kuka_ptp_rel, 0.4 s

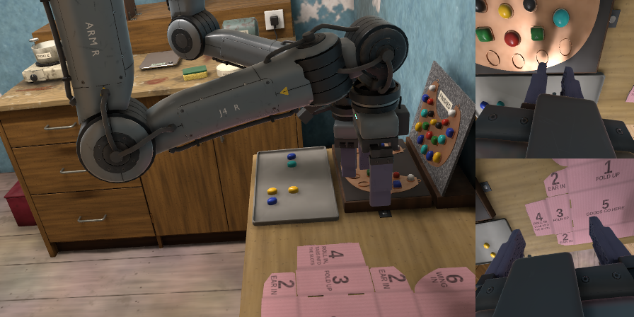R joints -10 4 -15 115 5 -104 10, 358 -173 201, 0 0 -100, 0 -100 0, 94. L joints -5 3 -26 90 -4 -83 19, 352 88 68, 0 0 -100, -20 -98 0, 24. Torso joints 726. Base. Camera 247 -813 609, -13 87 -48, 99 7 -13

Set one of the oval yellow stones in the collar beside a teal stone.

R: PTP_REL {A1 0.08, A2 -0.01, A3 0.04, A4 -0.05, A5 -0.01, A6 0.00, A7 -0.04}
L: PTP_REL {A1 -10.45, A2 6.47, A3 -5.05, A4 9.17, A5 6.12, A6 3.19, A7 6.88}
